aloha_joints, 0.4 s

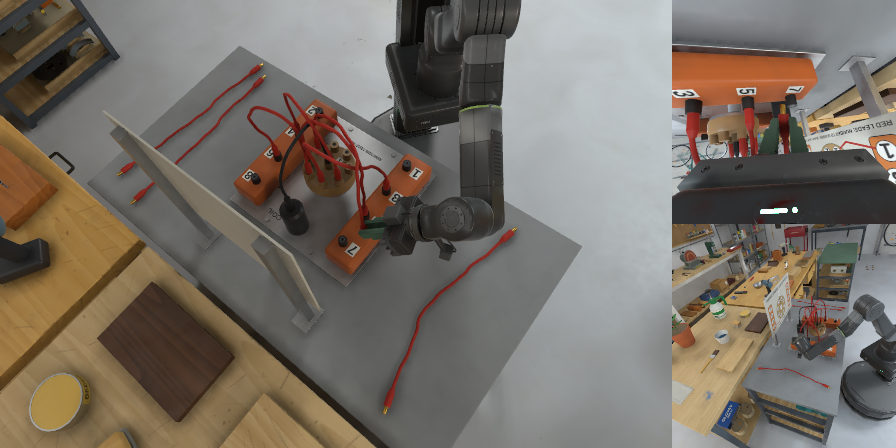R joints 11 50 64 -49 86 -54, 590 -322 128, -35 -70 -62, 85 -52 11, 13. Torso joints 342. Base. Camera 970 -370 981, -43 -2 -90, 17 98 -10
[0.199, 0.876, 1.116, -0.860, 1.500, -0.942, 0.12, 0.342, 0.000, 0.000, 0.000]

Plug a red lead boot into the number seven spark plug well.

[0.265, 0.938, 1.066, -0.955, 1.520, -1.075, 0.00, 0.342, 0.000, 0.000, 0.000]
